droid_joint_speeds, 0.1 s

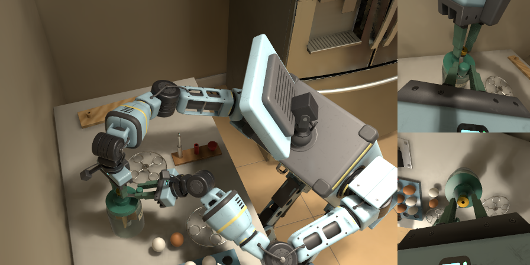R joints 145 32 -97 61 -76 102 26, 633 -281 207, -1 0 -100, 6 -100 0, 36. L joints 108 -7 -64 85 -148 59 38, 584 -238 202, 60 -69 -39, -75 -66 2, 26. Torso joints 304. Base. Camera 954 520 1372, -42 -53 -74, -77 64 -1

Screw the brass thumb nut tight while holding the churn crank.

[-0.08, 0.00, 0.17, -0.01, -0.13, 0.09, -2.11, 0.67, 0.00, 0.00, 0.00, 0.00, 0.00, 0.00, 0.00, 0.76, 0.000, 0.000, 0.000, 0.00]
